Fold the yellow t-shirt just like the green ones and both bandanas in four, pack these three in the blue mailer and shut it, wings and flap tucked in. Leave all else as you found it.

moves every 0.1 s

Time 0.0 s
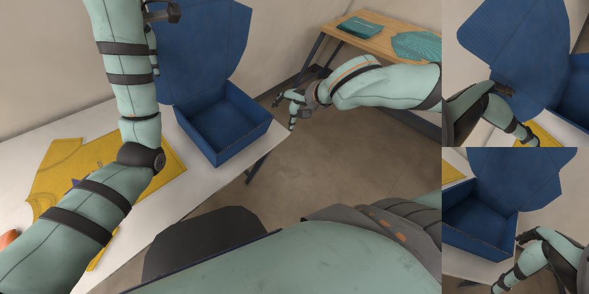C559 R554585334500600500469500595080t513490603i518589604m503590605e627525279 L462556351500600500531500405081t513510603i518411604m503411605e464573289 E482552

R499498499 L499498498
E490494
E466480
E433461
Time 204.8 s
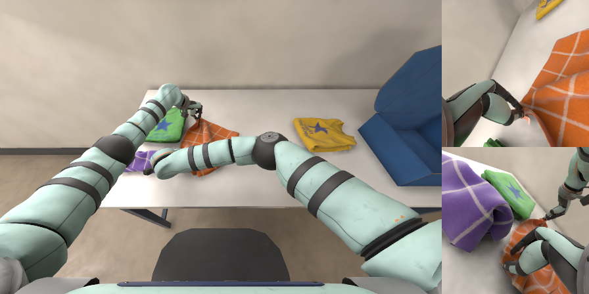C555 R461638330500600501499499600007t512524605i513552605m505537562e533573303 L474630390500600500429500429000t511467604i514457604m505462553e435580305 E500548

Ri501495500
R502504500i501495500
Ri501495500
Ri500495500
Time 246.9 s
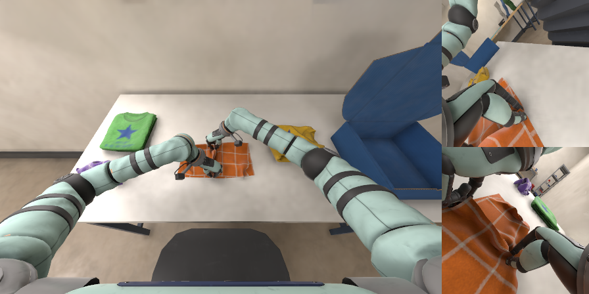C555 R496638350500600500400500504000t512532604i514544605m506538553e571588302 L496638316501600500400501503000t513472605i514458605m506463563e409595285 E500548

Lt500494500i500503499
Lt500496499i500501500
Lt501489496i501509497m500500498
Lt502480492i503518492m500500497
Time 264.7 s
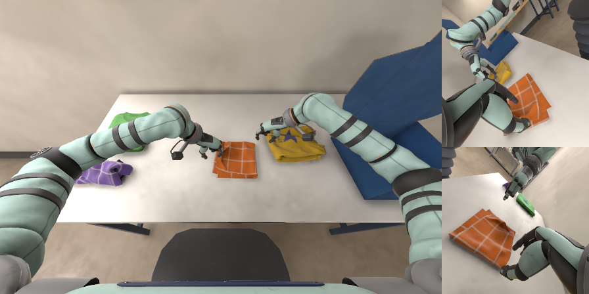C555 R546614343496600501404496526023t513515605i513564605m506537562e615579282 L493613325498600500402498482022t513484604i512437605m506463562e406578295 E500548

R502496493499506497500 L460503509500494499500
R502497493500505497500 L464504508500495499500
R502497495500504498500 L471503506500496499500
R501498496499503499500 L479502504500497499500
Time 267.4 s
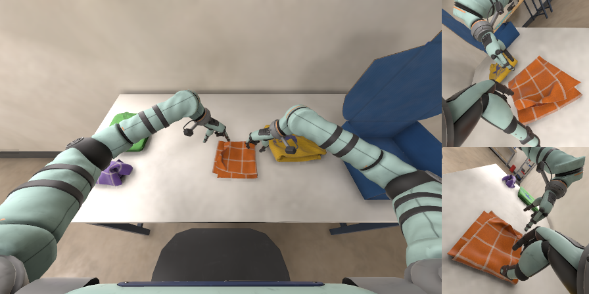C555 R536621337500600500406500534023t513515605i513564605m506537562e613582282 L500621347495600498400495492060t513510603i513411604m506463562e421579302 E500548

R493514495 L514508511501505502500
R493517495 L513509509501504502500
R494519495 L512511508501504501500
R496521495 L508514505501503501500
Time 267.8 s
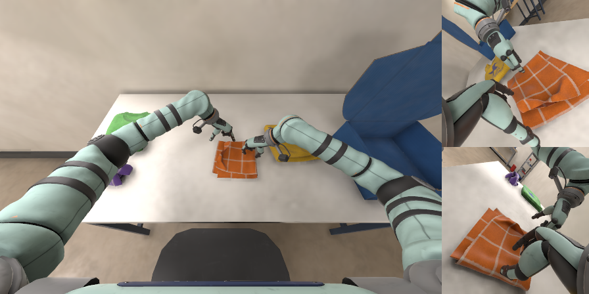C555 R533630335500600500406500534023t513515605i513564605m506537562e611587281 L505626352492600499400492499060t513510603i513411604m506463562e431579304 E500548

R497521496e492515494 L505516503501502501500
R498517497 L502514501
R499512498 L500511499
R499507499 L499506498
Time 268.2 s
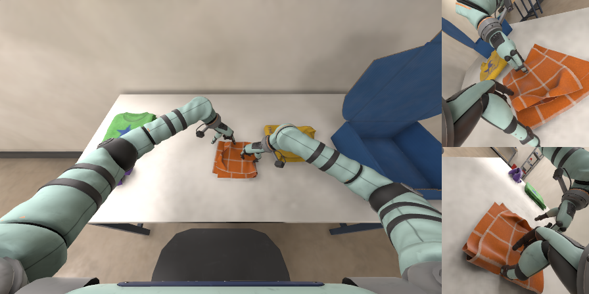C555 R533637335500600500406500534022t513515604i513564605m506537562e609592278 L506632353492600500400492500060t513510603i513411604m506463562e436582304 E500548

hold
hold
hold
R500500499 L497501499
R500502499 L494503499
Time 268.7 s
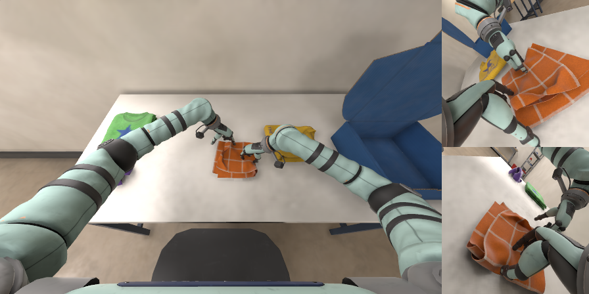C555 R533638335500600500406500534022t513515604i513564605m506537562e608593278 L505633353492600500400492500060t513510603i513411604m506463562e435582304 E500548

L490502499
R500501499500500499500 L486500500
Ri500499500 L483500500
L482500499
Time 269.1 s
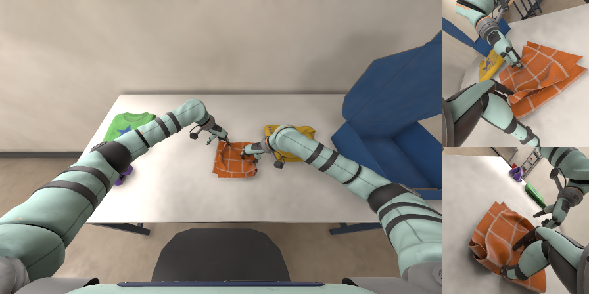C555 R533638335500600500406500534022t513515604i513563605m506537562e608593279 L499634353492600500400492500060t513510603i513411604m506463562e431583303 E500548

Rt500501500 L481499499
Rt499501500 L482499499
L483499499
L484500498
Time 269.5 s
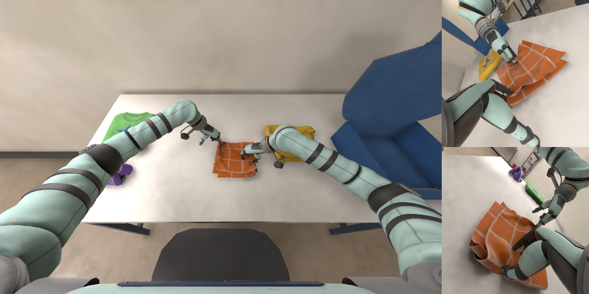C555 R533638335500600500406500534022t512516604i513563605m506537562e608593279 L492634353492600500400492500060t513510603i513411604m506463562e425584301 E500548

L487500498
L491499499
hold
L499499499
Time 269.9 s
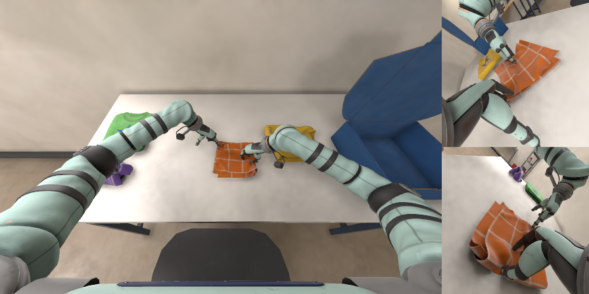C555 R533638335500600500406500534021t512516604i513563605m506537562e608593279 L489635352492600500400492500060t513510603i513411604m506463562e422584300 E500548

hold
hold
R500489499t500497500i499502500 L498489499500499500500t500498501i500503501
R500477499t500494500i499505500 L495480498500498500500t500493501i500508501
R500470499500502500500i500504500 L491476497500495500500t500488501i500511501
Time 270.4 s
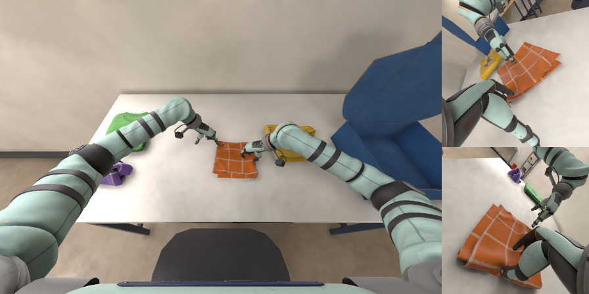C555 R533635334500600500406500534023t512515604i512564605m506537562e609590279 L488632352492600500400492499059t513509604i513413604m506463562e420582300 E500548

R500469499500504500500t501497500 L487475496500492499500t500489500i500512500
R501470498500506500500 L482475494500487498500t500491500i500512500
R503472499500508500500 L479476492501483498500t500495499i500506500
R506475499500509500500 L475478490501482498500t499496498i500506500
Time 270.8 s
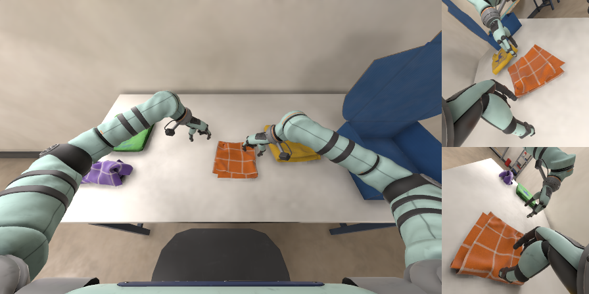C555 R534621334500600500410500543029t513511604i513567605m506537562e613584281 L480620350494600500402494479037t513495605i513429605m506463562e408578296 E500548

R509478498500510500500 L472479488500482497500t499502499i500502500
R511481498500510500500 L470482486500482497500t500496500i501508500
R513484498500509500500 L468485485500482498500t500498500i500501500
R514488497500509500500e508495493 L467489484500483498500t500495500
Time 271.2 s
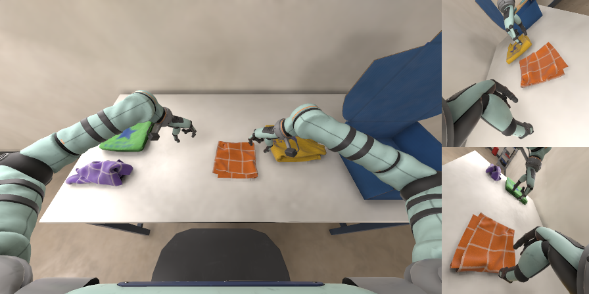C555 R538613334500600500416500554029t513511604i513567605m506537562e618578280 L469614345497600500410498456032t513493604i513434605m506463562e393573286 E500548

R513492497500508500500 L468492484500485498500t500496500i500502500
R511495498500506500500 L473495486500488499500i500499500
R509497498500504500500 L480497490500492499500
R506498499 L489499495500496500500
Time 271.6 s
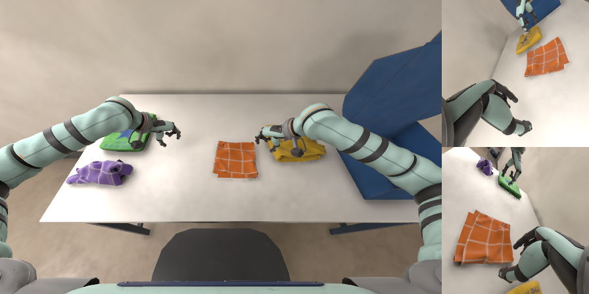C555 R544611334500600500423500564029t513511604i513567605m506537562e621577277 L456611339500600500423500437028t513489604i513433605m506463562e383569276 E500548

R502499499500501500500 L497499498
hold
L501499499500500500500
hold
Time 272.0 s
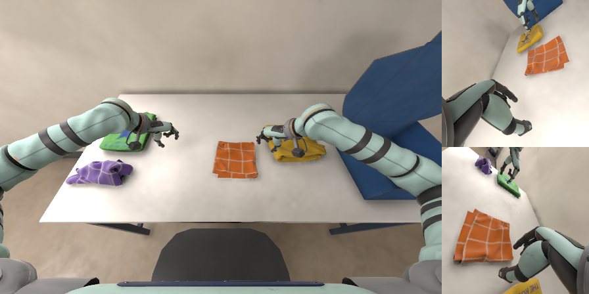C555 R544611333500600500423500564029t513511604i513567605m506537562e621576276 L455611338500600500423500436029t513489605i513433605m506463562e382569275 E500548

L500498499
B499504500
B498512500
R498498499 B498521500
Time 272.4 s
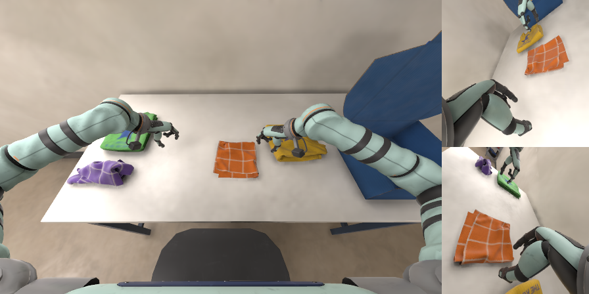C555 R544611333500600500423499564029t513511604i513567605m506537562e620576276 L454610338500600500423500436029t513489605i513433605m506463562e380569275 E500548

B497530500
B495538500
B494545500
B493551500
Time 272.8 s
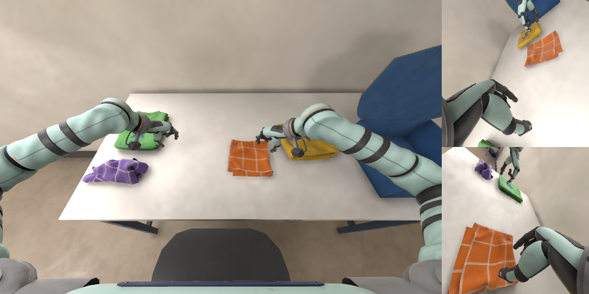C555 R544611333500600500423500564029t513511604i513567605m506537562e618576276 L454611338500600500423500436029t513489605i513433605m506463562e379569274 E500548

B493556499
B492560499
B492564500
B492567500
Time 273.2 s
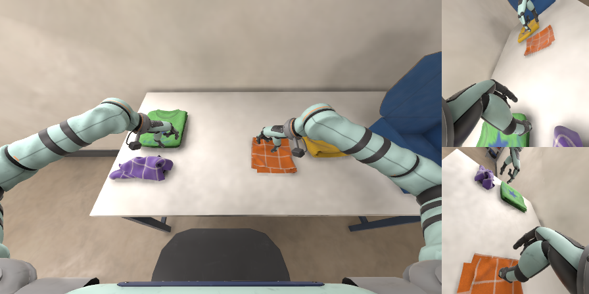C555 R544611333500600500423500564029t513511604i513567605m506537562e621576276 L455611338500600500423500436029t513489605i513433605m506463562e382569275 E500548

B491568500
B491568500
B491567500
B492565500
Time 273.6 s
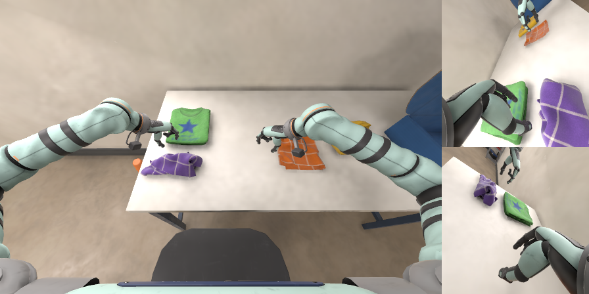C555 R545611333500600500423500564029t513511604i513567605m506537562e622576276 L455611338500600500423500436029t513489605i513433605m506463562e383569275 E500548

B492561500
B492556500
B493551500
B495544500
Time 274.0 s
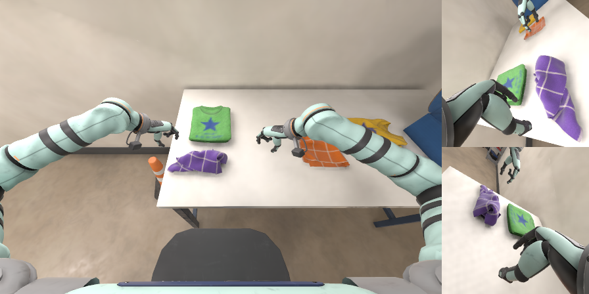C555 R545611334500600500423500564029t513511604i513567605m506537562e622576276 L455611339500600500423500436029t513489605i513433605m506463562e383569275 E500548

B496537499
B496530499
B497521500
B498512500
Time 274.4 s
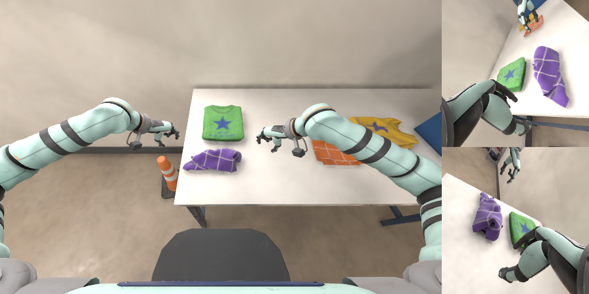C555 R545611334500600500423500564029t513511604i513567605m506537562e622576276 L455611339500600500423500436029t513489605i513433605m506463562e383569275 E500548

hold
hold
hold
hold
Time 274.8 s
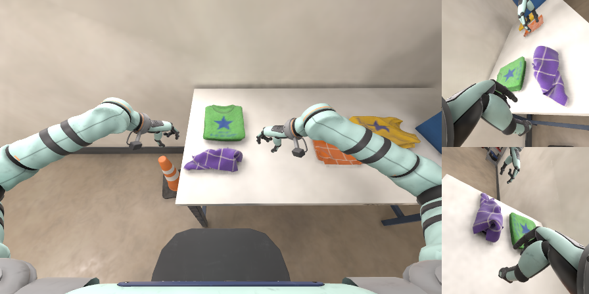C555 R544611334500600500423500564029t513511604i513567605m506537562e621576276 L455611339500600500423500436029t513489605i513433605m506463562e382569275 E500548

hold
hold
hold
hold
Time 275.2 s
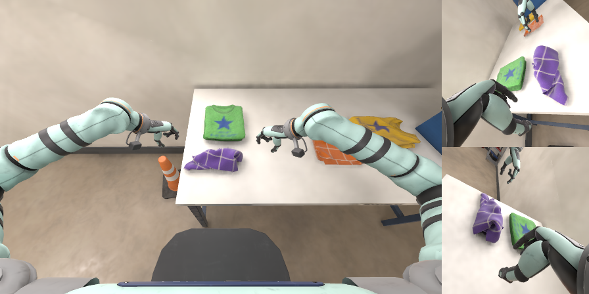C555 R545611333500600500423500564029t513511604i513567605m506537562e622576276 L455611339500600500423500436029t513489605i513433605m506463562e383569275 E500548

L504499497500497500500t500499500i500501500
L506499494500493500500t500497500i500503500
L509501492501489500500t500490499i500510499m500500499
L511503491501487500500t500496500i500503500m499500500
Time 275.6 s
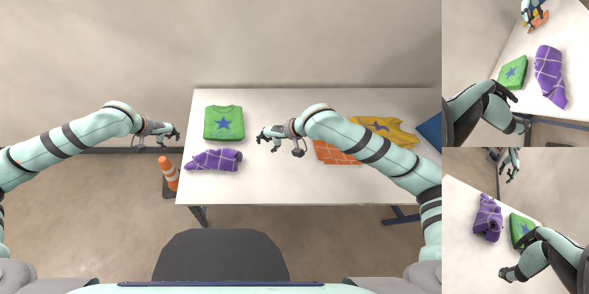C555 R544611333500600500423500564029t513511604i513567605m506537562e621576276 L457611337500600501430500428023t513485604i513437605m506463562e383570275 E500548

L512506490501485499500t500502500i500498500
L512509489501483499500m500500501
L512511490501483500500
L512513491501483500500
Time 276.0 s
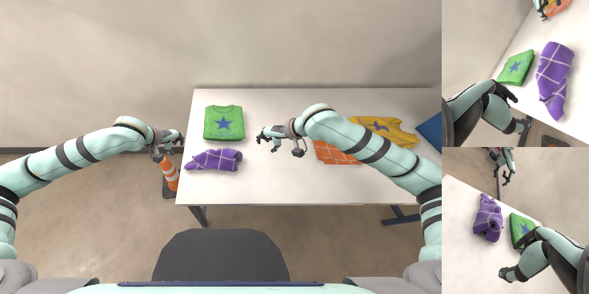C555 R544611334500600500423500564029t513511604i513567605m506537562e621576276 L462616333500600502450502414025t513487604i513435605m505463562e385576276 E500548

L511515491501482499500i500499500
L510516491501483499500
L509518492501484500500
L508519493501486500500
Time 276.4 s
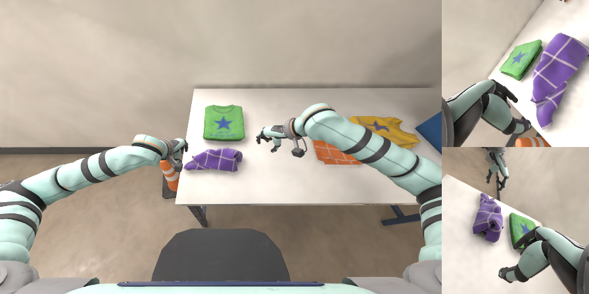C555 R544611334500600500423500564029t513511604i513567605m506537562e621576276 L467623330501600503474503404026t513487604i513434605m505463562e392586276 E500548

L506519495500489500500
L504517496500492500500
L502509497
L501501498500499500500
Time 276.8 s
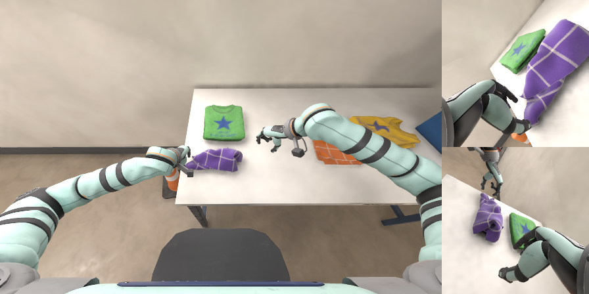C555 R544611334500600500423500564029t513511604i513567605m506537562e621576276 L469631328500600503486504401026t513487604i513434605m505463562e396593275 E500548

hold
hold
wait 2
L499499500
hold
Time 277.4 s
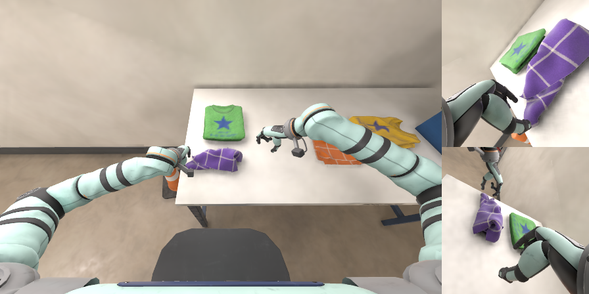C555 R544611334500600500423500564029t513511604i513567605m506537562e621576276 L469631328500600503486503401026t513487604i513434605m505463562e396593275 E500548

hold
hold
L500503498
L500507498
L500508498499500500500
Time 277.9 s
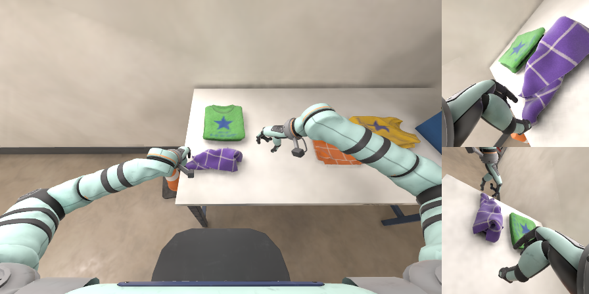C555 R544611334500600500423500564029t513511604i513567605m506537562e621576276 L469632328500600503486503401026t513487604i513434605m505463562e396594274 E500548

L500508498
L501508498
L501507498
L500503499499500500500
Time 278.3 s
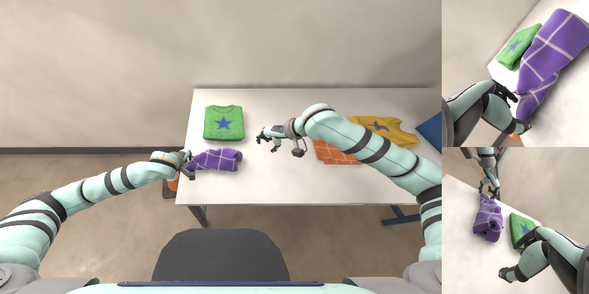C555 R544611334500600500423500564029t513511604i513567605m506537562e621576276 L469636328500600502486502401026t513487604i513434605m505463562e397596273 E500548

L500500499
hold
hold
Lt500497500i500502500
Lt500495500i500505500
